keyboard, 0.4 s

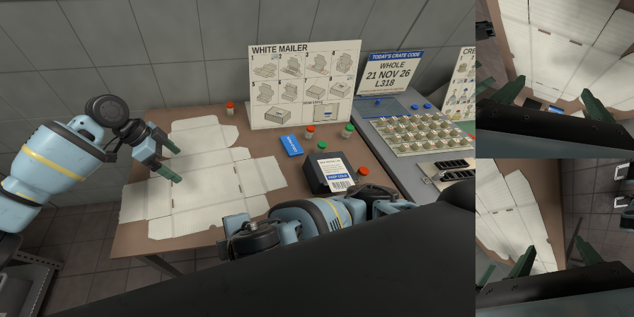R -16 491 142, -23 90 38, 22 42 -88, 76. L -176 453 337, 50 87 -2, -24 16 96, 110. Base. Head -15 52. Camera 1367, 0 79 62, 100 0 0

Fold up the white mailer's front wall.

R> a5 f33 s16 i3 L> d50 f48 w32 i7 l3 x68
